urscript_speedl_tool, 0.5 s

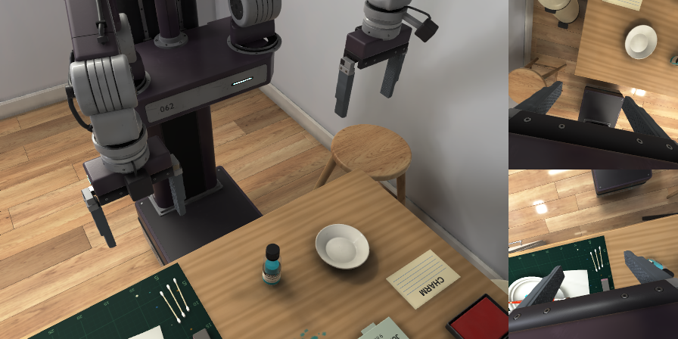R -178 540 423, 0 100 0, 84 0 54, 110. L 217 481 678, 0 100 0, -84 0 -54, 110. Camera 727, 0 71 71, 100 0 0

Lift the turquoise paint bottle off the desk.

speedl(in_tool([0.000, -0.001, -0.001, 0.00, 0.00, 0.26]), a=5) # right
rq_move(93) # right
speedl(in_tool([0.005, 0.024, 0.017, -0.01, 0.11, 0.06]), a=5) # left
rq_move(0) # left
